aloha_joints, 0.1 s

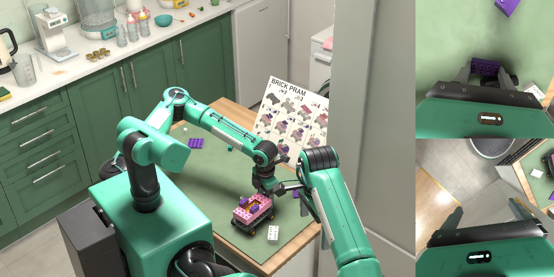R joints 134 65 -92 125 -52 108 -96, 363 -293 352, 0 0 -100, 30 96 0, 110. L joints 96 36 -108 107 91 -75 -121, 548 144 28, -1 0 -100, -19 -98 0, 62. Torso joints 644. Base. Camera -309 -966 1314, 41 70 -58, 83 -55 -8
[1.683, 0.635, -1.888, 1.863, 1.588, -1.307, -2.118, 0.57, 2.331, 1.134, -1.607, 2.189, -0.911, 1.893, -1.681, 1.00, 0.644, 0.000, 0.000, 0.000]

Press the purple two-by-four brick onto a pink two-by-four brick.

[1.686, 0.638, -1.883, 1.863, 1.596, -1.311, -2.123, 0.48, 2.330, 1.133, -1.608, 2.188, -0.911, 1.893, -1.681, 1.00, 0.644, 0.000, 0.000, 0.000]
